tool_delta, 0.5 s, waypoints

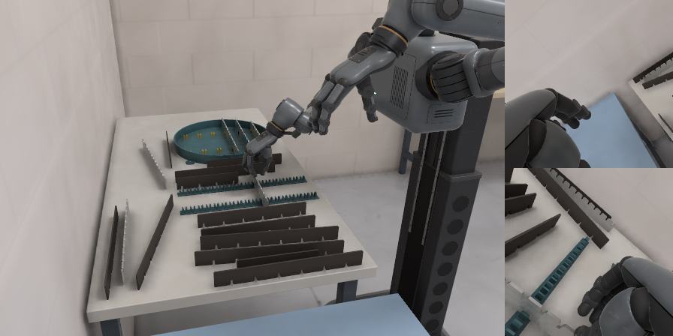R 17 639 1281, 0 100 0, -97 0 -25, 11, tips 17 33 123, 25 60 125, 6 61 124, -13 40 66. L 168 271 759, 0 100 -1, 95 1 32, 96, tips 17 13 122, 29 -106 123, 6 -107 125, -18 -107 121. Base. Camera 725, 0 44 90, 100 0 0

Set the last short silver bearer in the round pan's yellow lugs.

R501500537500500500501t500500500i500500500m500499500r500500499 L500500500 B500500500
